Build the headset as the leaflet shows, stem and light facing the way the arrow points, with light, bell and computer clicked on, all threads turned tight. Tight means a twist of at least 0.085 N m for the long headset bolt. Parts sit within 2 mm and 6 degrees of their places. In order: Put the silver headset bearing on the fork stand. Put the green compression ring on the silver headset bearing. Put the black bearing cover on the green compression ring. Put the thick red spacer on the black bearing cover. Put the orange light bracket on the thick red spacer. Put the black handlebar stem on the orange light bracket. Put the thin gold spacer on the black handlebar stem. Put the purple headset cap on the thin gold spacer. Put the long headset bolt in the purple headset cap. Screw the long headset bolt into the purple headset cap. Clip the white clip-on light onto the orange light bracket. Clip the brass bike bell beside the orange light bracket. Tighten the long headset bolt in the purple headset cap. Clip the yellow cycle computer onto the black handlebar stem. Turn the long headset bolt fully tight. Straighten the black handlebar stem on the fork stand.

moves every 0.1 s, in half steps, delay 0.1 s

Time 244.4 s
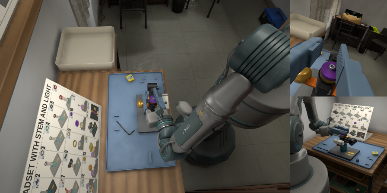C561 R510657343476512596597499524030e561564308

R508496467499500502500
R509498459
R510498467
R512496483
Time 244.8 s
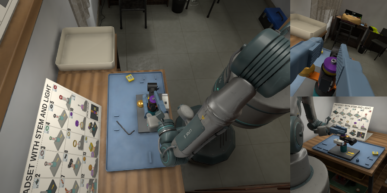C561 R512657337476512596597500524030e564565305

R510498503
R502498524
R496496537
R493496538
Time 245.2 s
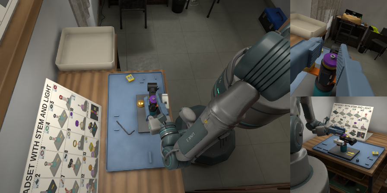C561 R512657339476512596597500525030e563564306

R493498527
R492498512
R496498494
R503496478
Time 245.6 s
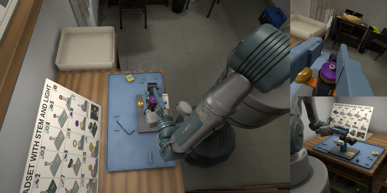C561 R511657343476512596597500524030e561564308

R507496466
R509498461
R511498468
R512496483
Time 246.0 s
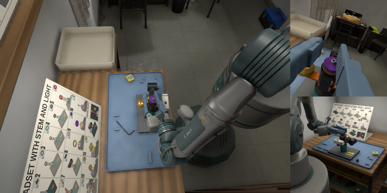C561 R512657337476512596597500524030e563565305

R513496487
R513498481
R511498480
R506498489
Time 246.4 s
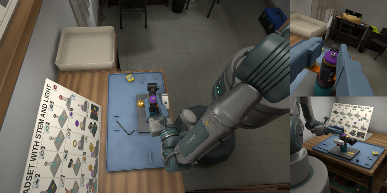C561 R514657333476512596597500524030e565566302

hold
hold
hold
R504496501
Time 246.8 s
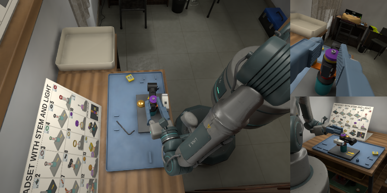C561 R514657333476512596597500524030e565566302

hold
R501496504499496497485
R498496512495488496500
R494496519492478493500
R492496527491470489500
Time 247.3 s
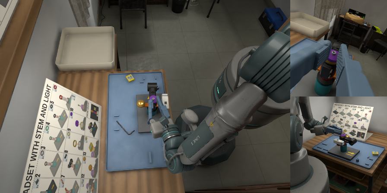C561 R513657334468516593595498533015e567561304

R490494529490468489500
R490496527489470489500
R490500518491476491500
R494504506
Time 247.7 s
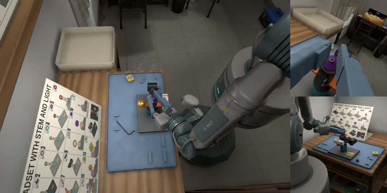C561 R511657340451526583585494552015e570551309

R498506499
R498504499500500500500
R502500501500500500485
hold
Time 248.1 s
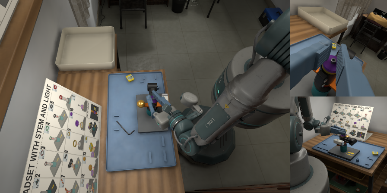C561 R510658339450526583584494553015e569552309

hold
hold
R503498502
hold
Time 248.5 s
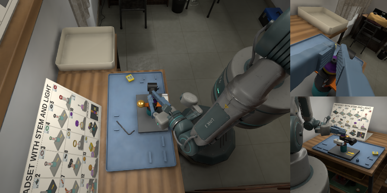C561 R510658339450526583584494553008e569552309

R505498503500504500500
R505498503500514500500
R508498502498526499500
R510498503498534499500
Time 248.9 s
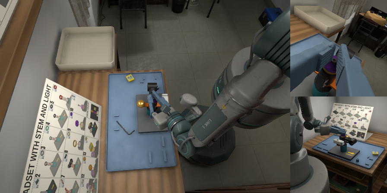C561 R510658339459526587589493545008e568554309

R510498502500540500500
R512498503500542500500
R510498502500542502500
R510498501500540502500
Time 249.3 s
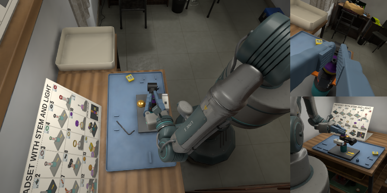C561 R512658340487526596599493515008e562560310

R510498501500540500500
R512498498498540500500
R510498497500536500500
R510498498500530500500
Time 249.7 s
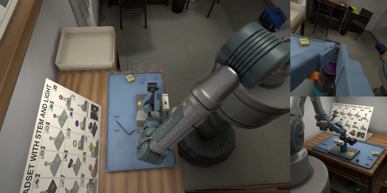C561 R513658340515526595599493486007e556568313

R508498498500520500500
hold
hold
hold
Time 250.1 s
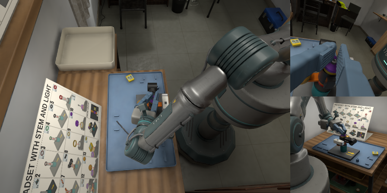C561 R513658339523526594597493478007e554571314

R504498499500500500510
R504498499500500500508
hold
hold
R503496503498496501500
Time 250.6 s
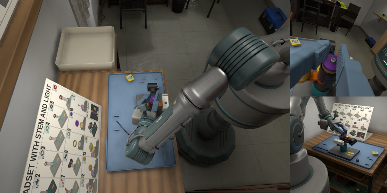C561 R514658339524526594597494477015e554571314

R506492505498492501500
R504490505500482500500
R500494504500468500500
R497496503500458500500
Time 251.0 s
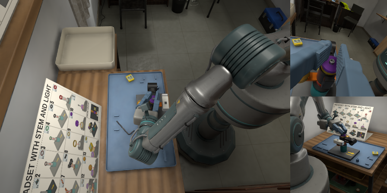C561 R514657339514526595599493487015e557566312

R495496503500452500500
R495496505500452502500
R494496504500452502500
R494496501500454500500
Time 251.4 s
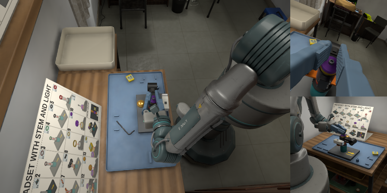C561 R512657340481526595598494521015e565557310

R496496501500460500500
R496500499500472500500
R496506499500486500500
R498506499
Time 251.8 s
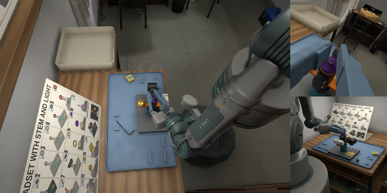C561 R511657340458526587589493545015e568553309

R500502500
R502500501498500499486
hold
hold
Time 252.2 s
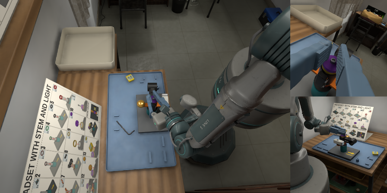C561 R510658339457526586589493546009e568553309

hold
R506498502500506500500
R507498503500518500500
R509498504500530500500
